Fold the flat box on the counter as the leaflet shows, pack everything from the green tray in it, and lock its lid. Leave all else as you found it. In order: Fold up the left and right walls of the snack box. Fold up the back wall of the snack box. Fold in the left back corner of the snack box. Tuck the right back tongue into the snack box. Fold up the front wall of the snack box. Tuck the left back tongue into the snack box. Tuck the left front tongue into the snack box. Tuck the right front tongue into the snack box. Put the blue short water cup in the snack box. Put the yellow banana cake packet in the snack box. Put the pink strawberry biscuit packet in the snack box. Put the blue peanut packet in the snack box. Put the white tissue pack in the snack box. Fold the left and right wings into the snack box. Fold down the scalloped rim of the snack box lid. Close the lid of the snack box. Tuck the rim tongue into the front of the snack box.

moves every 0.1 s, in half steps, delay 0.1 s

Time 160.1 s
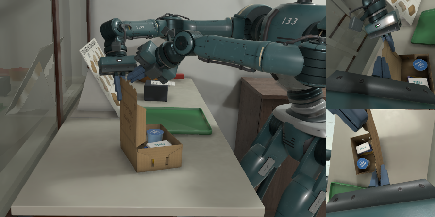C517 R471579516517591462407503463003e507530596 L478557501426547547563574524000e579531430

L503508506480502553500e527600498
L502510504477500556500e531626511
L500510503476500560500
L500510506476502560500e538638544
L499510507480502553500e540640566
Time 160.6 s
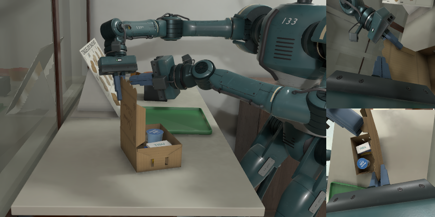C517 R470579517517591462407503463003e507530596 L479558502410510542513599505000e589564434

L500510506484500540513e534610566
L500510503491500521500
hold
hold
L500502500501500496509
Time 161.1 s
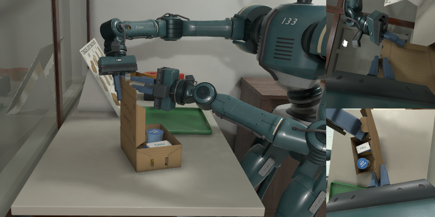C517 R470579517518591462407503463003e507530596 L479560502409495541493600498013e593578443

L500508500504500490500
L500514500504500487500
L500518500e503508506
L499518499501500496500
L497518500503500494500
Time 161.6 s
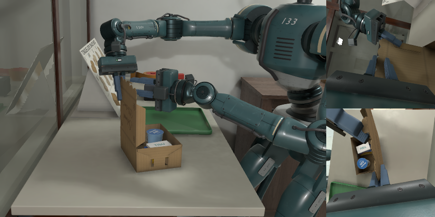C517 R470579517518591462407503463003e507530596 L479563502409500541501600500023e593578443

L496514499504500493500
L496508499503500491500e497504506
L497504497503498491500e497504506
L499502499
L501498501
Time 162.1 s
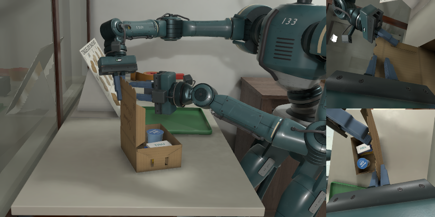C517 R470579517518591462407503463003e507530596 L478565501409505541507600503022e593579444

L514492505e510512507
L529482511501502499500e517518511
L541464517505502489500e510508504
L543456519507500481500e500498497
L526474511504498487500e496496496
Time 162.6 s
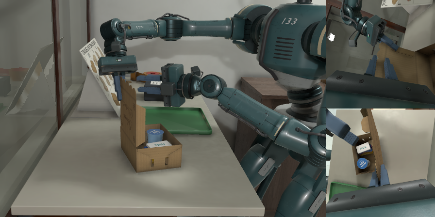C517 R470579517518591462407503463003e507530596 L486558505410511541515599506022e595581445

Le499498499
L500500500
hold
hold
hold
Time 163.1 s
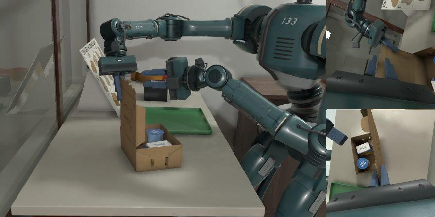C517 R470579517518591462407503463003e507530596 L487557505410512541516598506022e595581445

R500500500499500499539 L532504478507502479495
R503500500499502501500 L564510456515504456491
R513498501497506506500 L578518453517502450500
R520494508497508509500 L577532463516500449496e544456448
R509490528499506507500 L569554483514500447500
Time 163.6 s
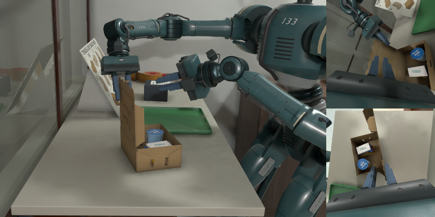C517 R473578517513591460406499467033e507530601 L503562496419538545549586516009e604572433

R490488545503502503483 L559574499514498447500
R474490550504500501500 L548586513513496446500
R467490543504500501463 L541588520513494446492
R451492517504500501500 L539588523512494447500
R445494486504500501500 L537582522507494452500
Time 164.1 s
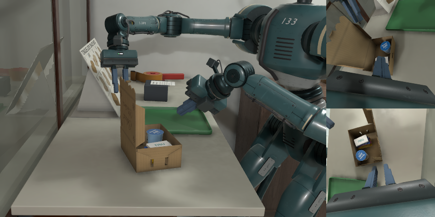C517 R465575528510592463405498468011e507528605 L516584499444567549582549528000e606573433

R467498457 L523552511504496470500
R496498438499500499500 L509516503501498490500
R525496416481500490500
R542494410467500485500 L500498500500500500500
R547496448474500489500
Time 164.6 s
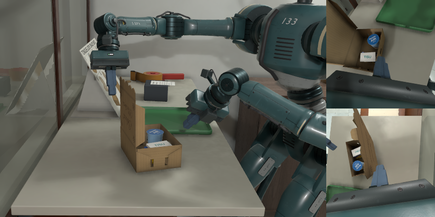C517 R466574510516587453405500467000e508530590 L519591501452573549588537530000e605574434

R551498493
R554504519
R557512521499500499500
R560522521
R561532523
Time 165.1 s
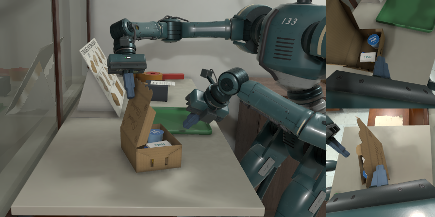C517 R481576512517584448405500468000e507533605 L519591501452573549588537530000e605574434

R557544521
R551552519
R541556515
R531556511
R520552508
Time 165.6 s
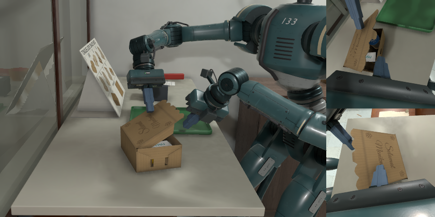C517 R494590516518584448405500468000e509539615 L519591501452573549588537530000e605574434

R511546505
R507538504
R504534501
R501522499
R500512500e498498496
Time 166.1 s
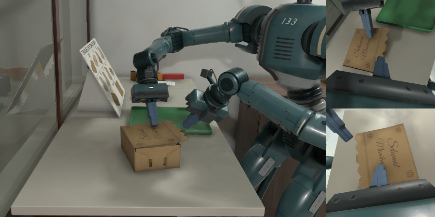C517 R496600517518584448405500467000e510544615 L519591501452573549588537530000e605574434

R500506500
hold
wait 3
L497502500
hold
hold
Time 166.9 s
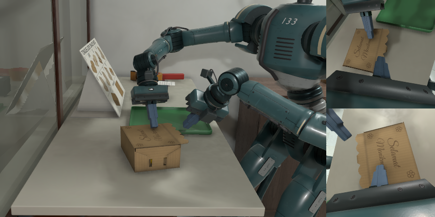C517 R496600517518584448405500467000e510543615 L518591501452573549588537530000e605574434

hold
L480500539e462506519
L461500579500502500500
L452506593
L458514584500502500500
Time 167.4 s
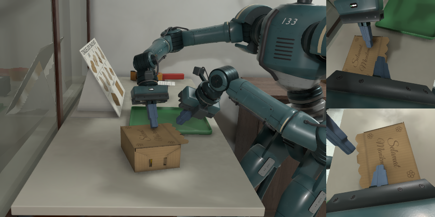C517 R496600517518584448405500467000e510543615 L512591514453573550588537529000e593577442

L476524554
L493534521
L506538503500500500500
L510538501
L511536503
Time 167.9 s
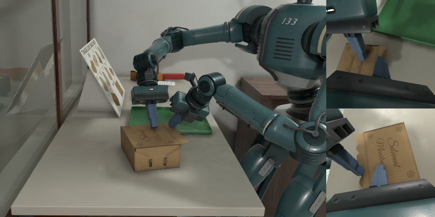C517 R496600517518584448406500467000e510543615 L509599522453573550588537529000e591582448

L511534503
L504530498
L494528494
L487520493
L487514490
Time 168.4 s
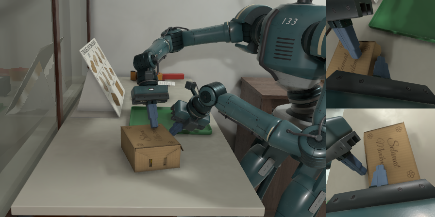C517 R496600517518584448406500467000e510543615 L509605522453572550588538529000e593583449

L489508492
L489506492
L487504490
L484502490
L486502492
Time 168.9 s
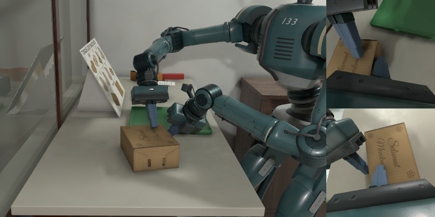C517 R495600517518584448405500467000e510543615 L507606521453573550588537528000e592583449

L496500496e496494496
L516500504e508498491
L537498505
L543490484
L539480454
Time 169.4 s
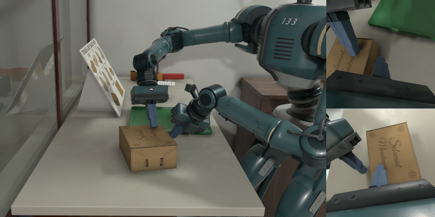C517 R495600517518584448405500467000e510543615 L512605519453573550588537529000e596583446

L537478441
L534480444
L521488467
L507496490
hold
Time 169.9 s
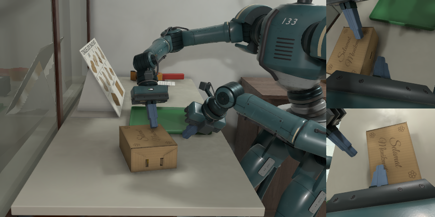C517 R496600517518584448405500467000e510543615 L519601509453573550588537529000e604578438

hold
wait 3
R500486500 L501490493
R500466503500500500533 L504476484500500500533
R496434513 L508456474
R491414527500500500540 L511442466500500500540
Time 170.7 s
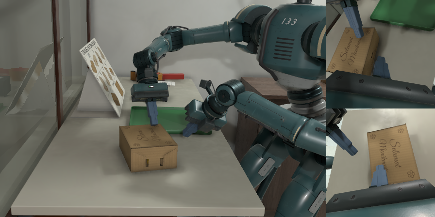C517 R496595518518584448405500467004e510540617 L520598506453573550588537529007e605576435

R488410541500500500540 L512434462500500500540e506460467
R486418550500500500540 L511436463500500500540
R487440540500500500540 L508452472500500500540
R492462526501500499540 L505470483500500500540
R497482511501498499540 L501488490501500499540
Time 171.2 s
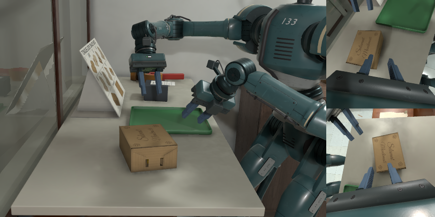C517 R492574528517584448405500468049e511532626 L523582497453573550588537529052e607568429

R497494503500500500535 L500496497500500500532
R500500500500500500500
hold
hold
hold
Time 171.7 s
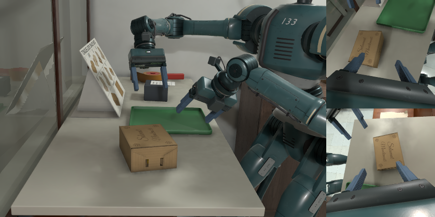C517 R492573529518584448405500467089e511531626 L523581497453573550588537529088e607567429

hold
hold
hold
hold
hold
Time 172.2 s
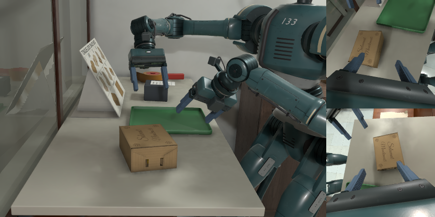C517 R492573529518584448405500467089e511531626 L523581497453573550588537529088e607567429

hold
hold
hold
hold
hold
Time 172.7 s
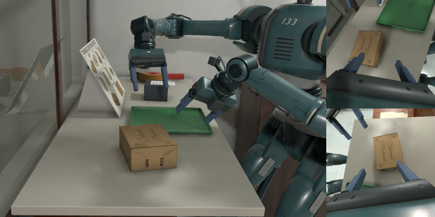C517 R492573529518584448405500467089e511531626 L523581497453573550588537529088e607567429

done
